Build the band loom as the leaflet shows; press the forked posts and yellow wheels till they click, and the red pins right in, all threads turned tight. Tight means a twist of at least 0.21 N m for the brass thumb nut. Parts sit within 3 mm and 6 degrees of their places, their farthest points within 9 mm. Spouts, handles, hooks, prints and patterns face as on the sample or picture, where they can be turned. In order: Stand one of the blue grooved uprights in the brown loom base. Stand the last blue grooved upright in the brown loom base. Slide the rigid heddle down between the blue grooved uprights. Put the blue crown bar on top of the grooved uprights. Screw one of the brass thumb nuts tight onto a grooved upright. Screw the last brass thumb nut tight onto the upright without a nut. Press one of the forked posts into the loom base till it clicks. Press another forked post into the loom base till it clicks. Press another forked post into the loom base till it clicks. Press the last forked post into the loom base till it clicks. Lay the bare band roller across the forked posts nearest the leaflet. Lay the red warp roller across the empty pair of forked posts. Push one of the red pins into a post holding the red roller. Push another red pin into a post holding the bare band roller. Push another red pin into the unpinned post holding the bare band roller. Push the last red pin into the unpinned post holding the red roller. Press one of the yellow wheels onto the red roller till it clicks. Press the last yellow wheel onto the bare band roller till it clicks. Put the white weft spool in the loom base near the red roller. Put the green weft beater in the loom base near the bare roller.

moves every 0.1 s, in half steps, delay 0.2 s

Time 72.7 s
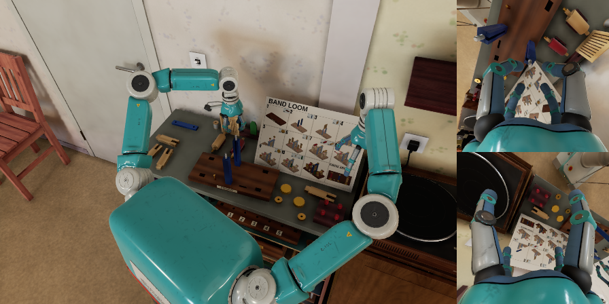C546 R579688419500600499428500569126t500427623i572500623m500572623r428500623e567667355 L484715496502600502422501562044t500528623i528500623m500471623r472500623e411658485

B501500499
B506500492
B512500481
B514500474
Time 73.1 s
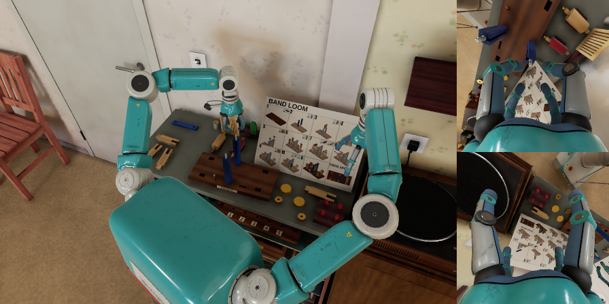C546 R579688419500600499428500569126t500427623i572500623m500572623r428500623e567667355 L484714496502600502422501563044t500528623i528500623m500471623r472500623e411658485

R501498496 B509499481
R497496497
hold
hold
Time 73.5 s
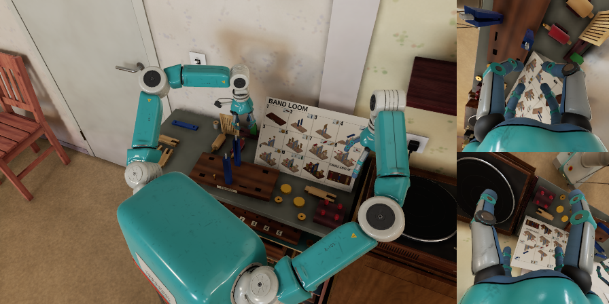C546 R585689416499600499432500573126t500427623i572500623m500572623r428500623e569667352 L494715498502600501425500567044t500528623i528500623m500471623r472500623e420658491

hold
hold
hold
hold
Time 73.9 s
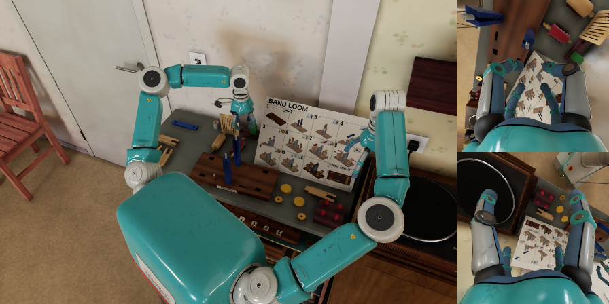C546 R585689416499600499432500573126t500427623i572500623m500572623r428500623e569667353 L494714497502600502425500567044t500528623i528500623m500471623r472500623e421658491

hold
L496508522501488498500t500499500i498500500m500502500r501500500 B500500500
L488520547503474499500t500494498i489500497m500511496r510500497
L482532572503460497500t500499500i499500500m500502500r501500500
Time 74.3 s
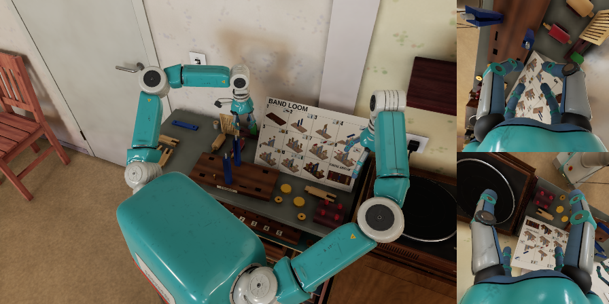C546 R585689416500600499432500573126t500427623i572500623m500572623r428500623e569667353 L494714497502600502425500567044t500528623i528500623m500471623r472500623e421658491

L482540590504452495500t500490497i485500495m500515495r515500495
L479544601504446495500t500502501i504500501m500496501r497500501
L477548607504442495500m500496501
L477548607503442493500r492500503
